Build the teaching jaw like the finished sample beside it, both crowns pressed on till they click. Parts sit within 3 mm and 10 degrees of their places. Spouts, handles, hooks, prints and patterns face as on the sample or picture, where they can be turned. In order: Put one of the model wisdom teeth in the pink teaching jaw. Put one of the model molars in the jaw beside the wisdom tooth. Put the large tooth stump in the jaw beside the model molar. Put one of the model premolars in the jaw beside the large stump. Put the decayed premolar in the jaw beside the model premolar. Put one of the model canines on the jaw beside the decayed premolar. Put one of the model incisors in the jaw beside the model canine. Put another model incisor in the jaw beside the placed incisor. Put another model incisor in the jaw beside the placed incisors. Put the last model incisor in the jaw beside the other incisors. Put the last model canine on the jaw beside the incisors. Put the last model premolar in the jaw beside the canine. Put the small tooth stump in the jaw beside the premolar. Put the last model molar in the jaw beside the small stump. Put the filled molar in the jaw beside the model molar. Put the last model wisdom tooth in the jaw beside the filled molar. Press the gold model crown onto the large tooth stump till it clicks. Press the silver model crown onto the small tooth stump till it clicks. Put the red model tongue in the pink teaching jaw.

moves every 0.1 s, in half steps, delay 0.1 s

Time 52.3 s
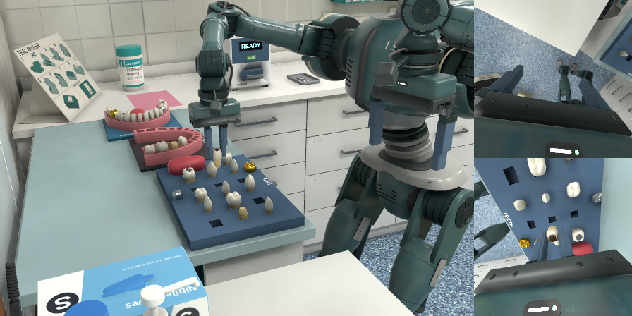C523 R486606500500600500405500468021e489538573 L565572411500600500447500585110e635542403

R477472558499526498500
R471490571499532498500
R468500579502536499500
R468500582503538501500
R467500585500538500500e517506575
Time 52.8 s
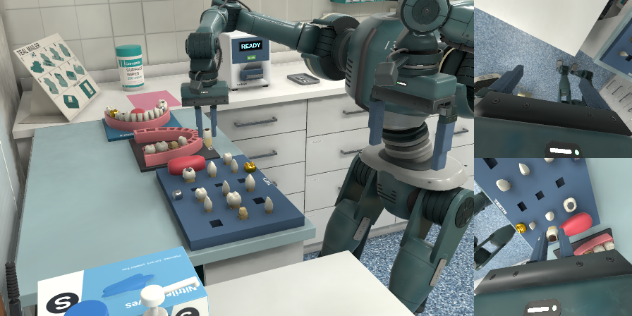C523 R479601517500600500400500494021e491536588 L565572411500600500447500585110e635542403

R467500585500538500500e520506573
R467500585500538500500
R467500585502538499500
R467500585502538499500
R466500583501538502500
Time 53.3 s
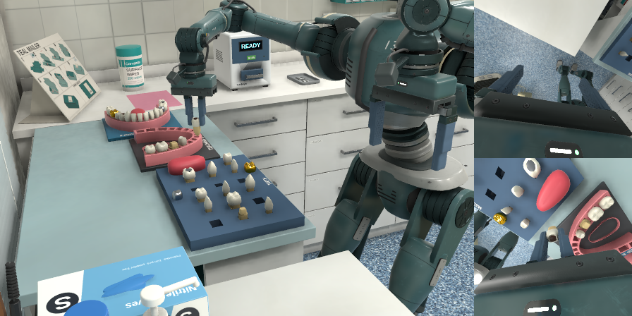C523 R471601539500600500404501528021e496539607 L565572411500600500447500585110e635542403

R468500579501538502500
R472502573502534499500
R477502558502526499500
R485506543500518500500
R491508525500512500500
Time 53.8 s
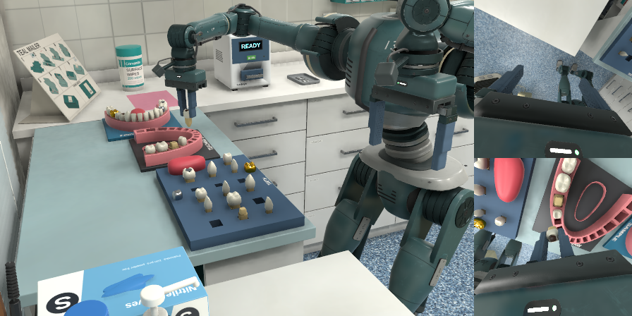C523 R464601556500600500416500554021e502545620 L565572411500600500447500585110e635542403

R495510512
R496510502
R498510501
R500506500
hold
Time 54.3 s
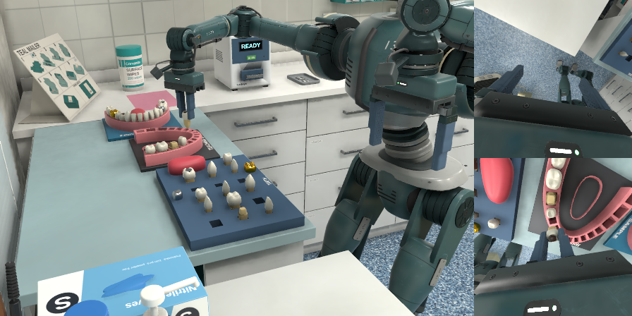C523 R462603560500600500419500558021e503546622 L565572411500600500447500585110e635542403

hold
R500508500
R500518500e499498498
R500530500e499500498
R499536498e500502500
R500544500
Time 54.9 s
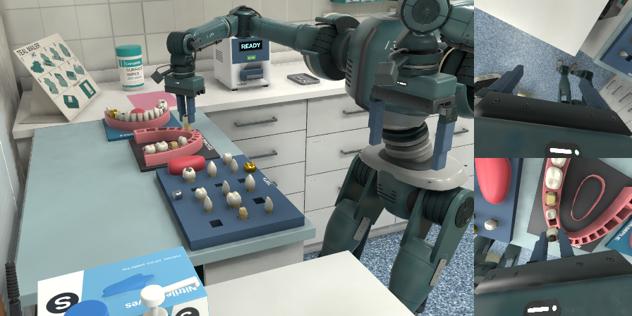C523 R463607560500600500419500558021e503546622 L565572411500600500447500585110e635542403

R500546500
R500544500
R500536500
R500528500
R500526500
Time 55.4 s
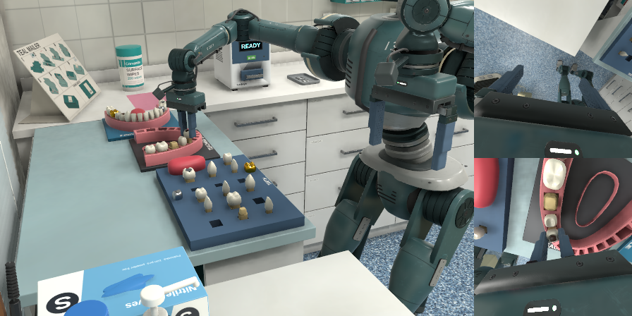C523 R463618560500600500419500558021e502549621 L565572411500600500447500585110e635542403

R500522500
R500518500
hold
R500512500500502500500
R500508500
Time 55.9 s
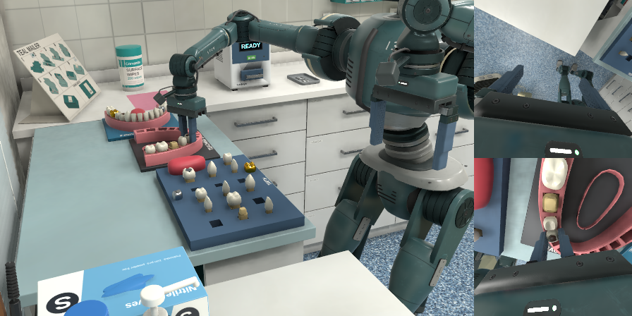C523 R463621559500600500419500558021e502549621 L565572411500600500447500585110e635542403

R500504500e500514504
Re499514503
hold
hold
hold
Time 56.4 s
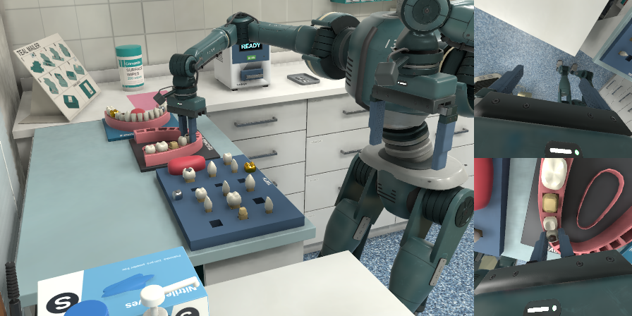C523 R463621560500600500419500559021e502551621 L565572411500600500447500585110e636541403

R500500500
hold
hold
hold
R500500500500500500512
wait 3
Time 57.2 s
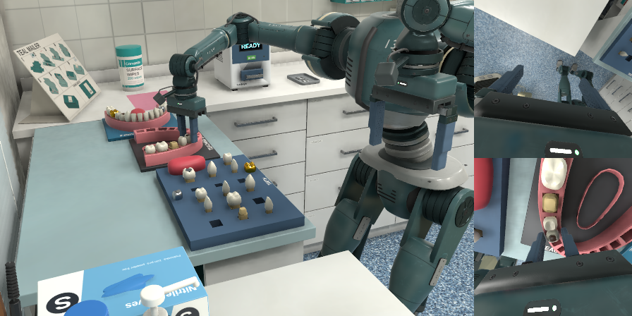C523 R463621560500600500419500559033e502551621 L565572411500600500447500585110e636541403

hold
R500494500
R500486500
R502466499
R503448496500498500500
R507448487500494500500
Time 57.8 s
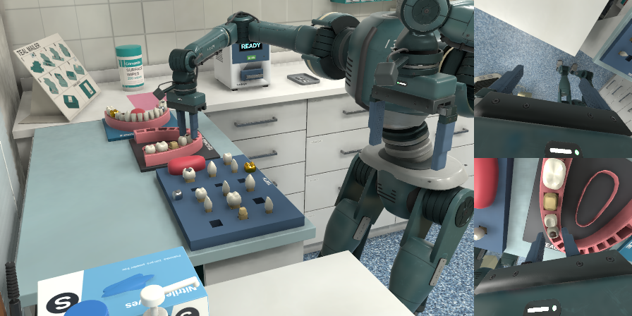C523 R463616559500600500419500559033e502551622 L565572411500600500447500585110e635541403

R516462475500490500500
R529480454500482500500
R541492434500474500500
R552500416500466500500e472476449
R556502407500462500500e468476438
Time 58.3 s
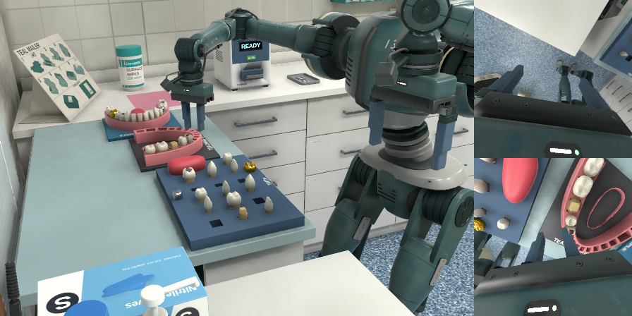C523 R470609548500600500411500545033e500548618 L565572411500600500447500585110e635541403

R560500403500460500500e466480425
R564500401499460498500e467484420
R562500402499460498500e471484415
R561500400500460500500e475484409
R561500400500460500500e479490404
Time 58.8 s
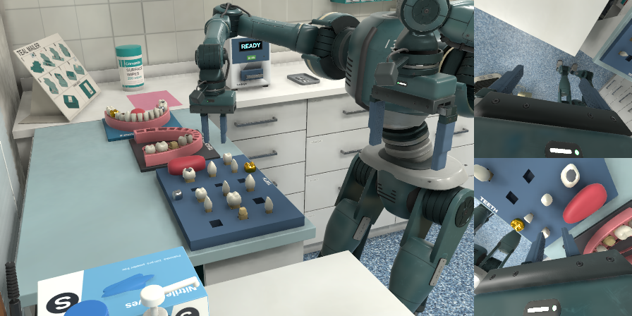C523 R486609523500600500401500510033e492542599 L565572411500600500447500585110e635541403

R560500403499460498500e486490405
R560502405497460499500
R559502408498462501500
R549508423500470500500
R537514439500476500500
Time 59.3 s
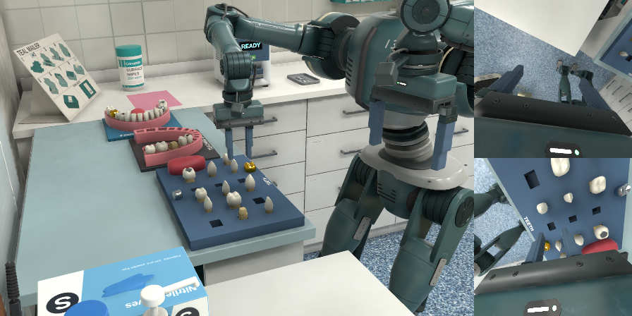C523 R501609498500600500403500475033e488540572 L565572411500600500447500585110e635541403

R524520461499484498500
R512522480498492501500
R503520494
R502514499
R500508500
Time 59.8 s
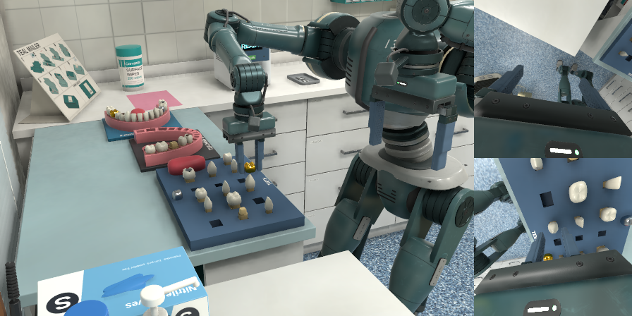C523 R505614491499600500406500465033e489543561 L565572411500600500447500585110e635541403

hold
R498502501
hold
hold
hold
R500506500
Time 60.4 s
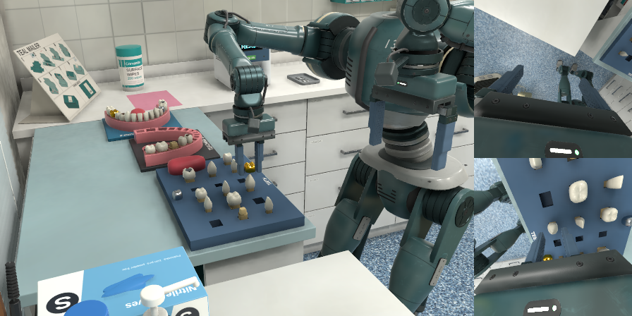C523 R505615491499600500406499466033e489543562 L565572411500600500447500585110e635541403

R500516500
R500532500
R500540500
R498534501
R498522501
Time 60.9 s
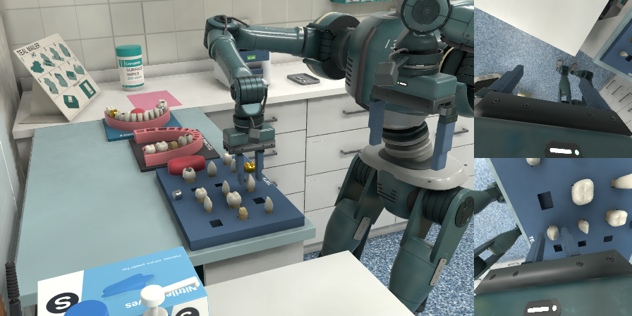C523 R505621491500600500406500465033e488546561 L565572411500600500447500585110e636541403

R499510498e501498497
hold
hold
hold
R498500501500498500467
hold
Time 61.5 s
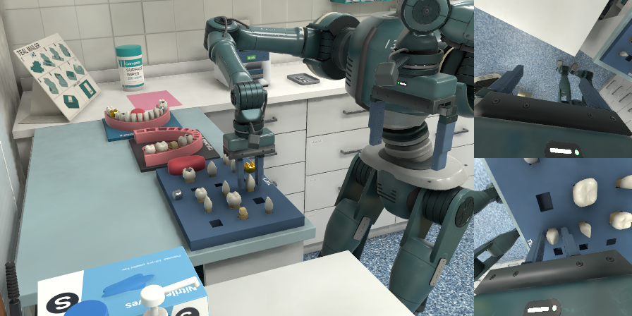C523 R505624491500600500406500466033e488547560 L565572411500600500447500585110e635542403

R500500500
hold
hold
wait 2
R500494500
R500484500
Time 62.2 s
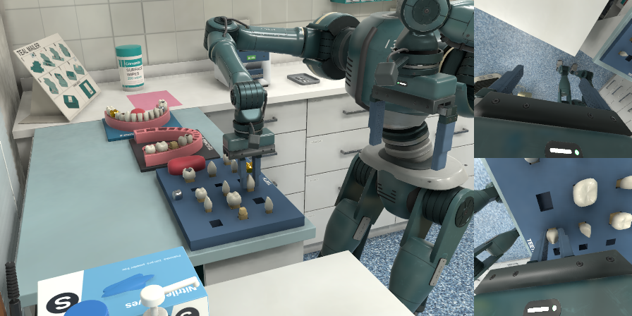C523 R505624491500600500406500465020e488547560 L565572411500600500447500585110e635542403

R500460500
R501438502
R498420505500502500500
R493416513502504499500
R484432529501510497500
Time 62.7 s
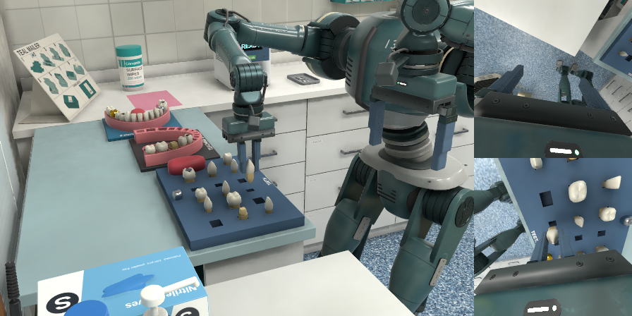C523 R505612491499600500406499465020e489541563 L565572411500600500447500585110e635542403

R474452548499516498500
R462476571500522500500e500486578
R453492585500524500500
R447500595502528499500
R446500601502530499500
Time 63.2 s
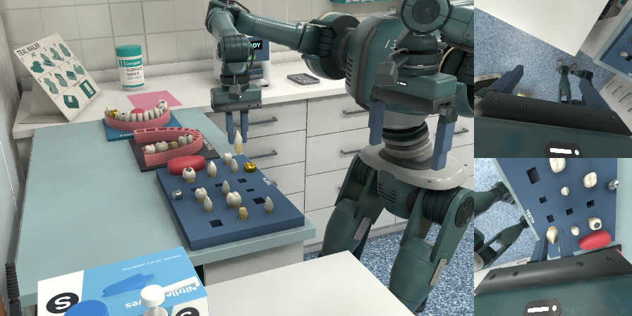C523 R499601503500600500403500478020e489537579 L565572411500600500447500585110e635542403

R446500601501530502500
R444500602501530502500
R446500601502530499500e529516589
R446500601502530499500e534514582
R446500601501530502500
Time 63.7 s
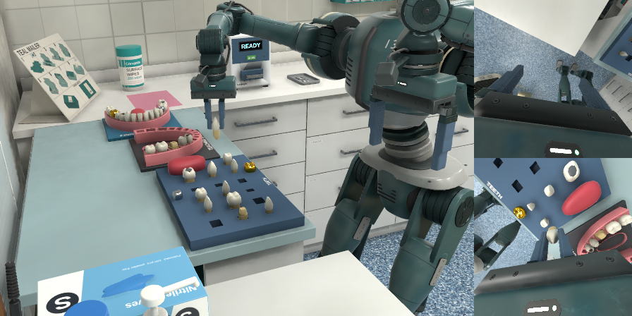C523 R485601529500600500400500504020e494541606 L565572411500600500447500585110e636541403

R446500601501530502500
R449500594500528500500
R453500588502526499500
R462502571502520499500
R472506552501516502500
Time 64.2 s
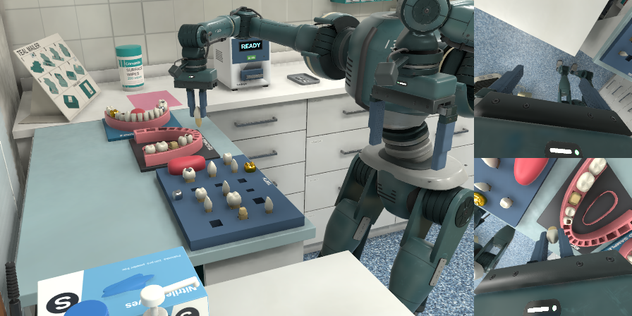C523 R470601557500600500406500533020e504548623 L565572412500600500447500585110e635542403

R483510532501510502500
R492510514
R497510504
R498508501
R500506500
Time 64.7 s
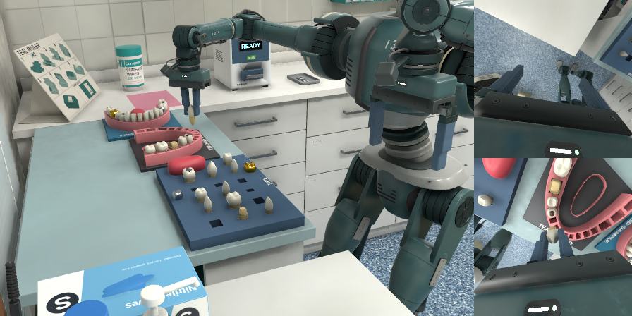C523 R466603565500600500408500540020e507550627 L565572411500600500447500585110e635542403

hold
hold
hold
R500508500
R500518500
R500530500
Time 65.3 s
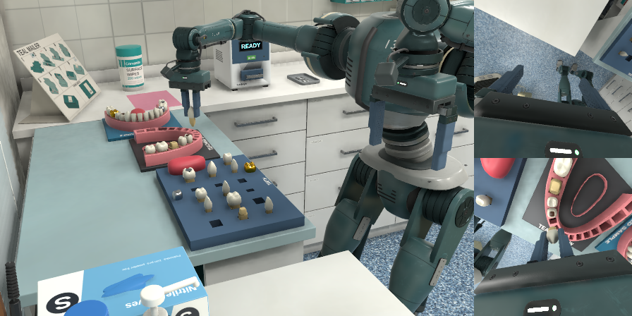C523 R466604565500600500408500540020e507551627 L565572411500600500447500585110e635542403

R500538500
R500544500
R498546501
R500542500e499500498
R500536500
